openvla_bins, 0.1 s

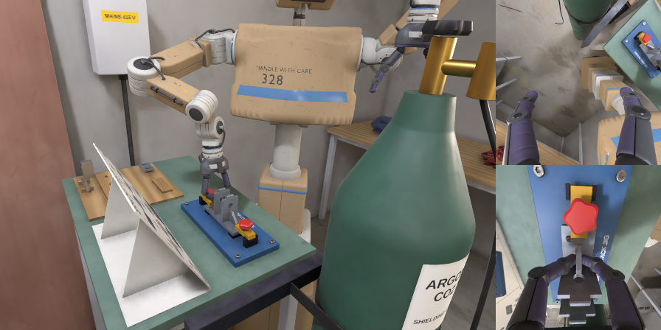R -94 112 974, 7 95 31, 82 -23 52, 1, tips 0 -9 145, 0 9 146. L 387 -187 756, -4 92 39, -98 -11 15, 126, tips 0 75 146, 0 -74 147. Base. Camera 560, 4 -92 -39

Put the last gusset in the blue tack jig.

128 130 129 128 128 128 0 128 128 128 128 128 128 128 128 128 128 128 128 255 128 128 128 128 128 128 128 128 128
